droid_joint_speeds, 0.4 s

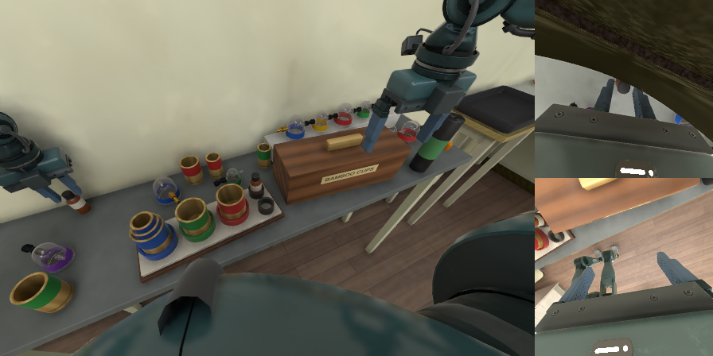R joints -15 113 28 120 -65 88 -141, 348 -339 252, 0 0 -100, -2 -100 0, 110. L joints 87 53 -95 74 -94 78 -139, 556 381 77, 9 4 -100, 33 -95 0, 33. Torso joints 415. Base. Camera 106 -21 492, 65 -18 -74, -26 -96 0

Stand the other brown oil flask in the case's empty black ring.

[0.00, 0.00, 0.00, 0.00, 0.00, 0.00, 0.00, 0.00, 0.00, 0.00, 0.00, 0.00, 0.00, 0.00, 0.01, 0.88, 0.000, 0.000, 0.000, 0.000]
